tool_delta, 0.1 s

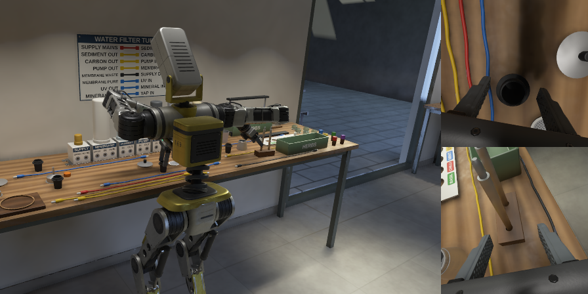R 252 638 2070, 62 71 34, 48 0 -88, 66. L -233 675 1771, -16 98 -6, -36 0 93, 68. Base. Camera 727, 2 31 95, 100 -7 0

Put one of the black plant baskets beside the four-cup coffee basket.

R500500500 L499500506500500500500 B500500500
